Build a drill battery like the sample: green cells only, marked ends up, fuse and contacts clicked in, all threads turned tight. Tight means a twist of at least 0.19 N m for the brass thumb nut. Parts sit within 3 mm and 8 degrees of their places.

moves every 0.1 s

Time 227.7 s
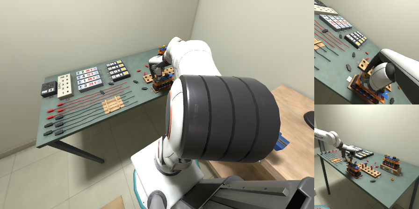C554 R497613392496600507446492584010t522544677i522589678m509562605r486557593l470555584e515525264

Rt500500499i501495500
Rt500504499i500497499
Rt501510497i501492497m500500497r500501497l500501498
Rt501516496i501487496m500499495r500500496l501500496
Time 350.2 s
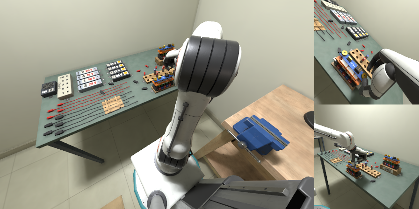C554 R525613408499600502428498569019t524538654i524593656m509562605r486557593l469555584e522526292

R500499500500497500500t500500501i500502500
R500500500500497499500t500499501r500500502
R500500500499497499500
R500499500499497499500
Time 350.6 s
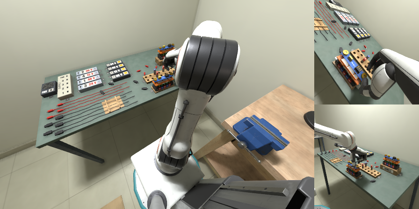C554 R526613408500600501424499565017t524539655i525594656m509562606r486557594l470555584e522527294

R500499499499497500500
R499499499500497500500
R500500500500497499500
R499500500499497499500
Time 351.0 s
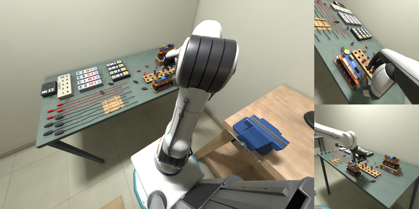C554 R526612408501600501421500562017t524539655i525594656m509562606r486557594l470555584e523527296

R500506499
R500512499
R500509499
R500503499
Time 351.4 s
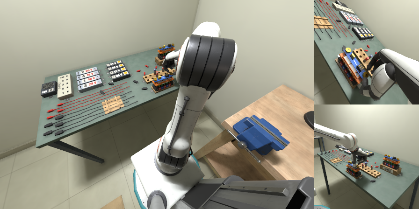C554 R526616408501600500420501560017t524539655i525594656m509562606r486557594l470555585e523528297

hold
hold
Rt500506500i500496501
hold
Ri500495500
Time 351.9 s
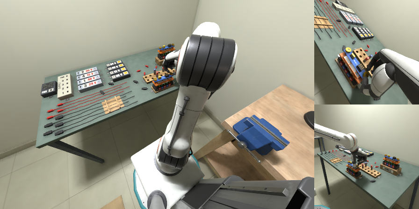C554 R526616408501600500420501560012t524544655i525591657m509562606r486557594l470555585e523528297

R499500500i500494500
Rt500501500i501494500
Rt500501500i501494500
R500499499500505500500t500503500i501494500
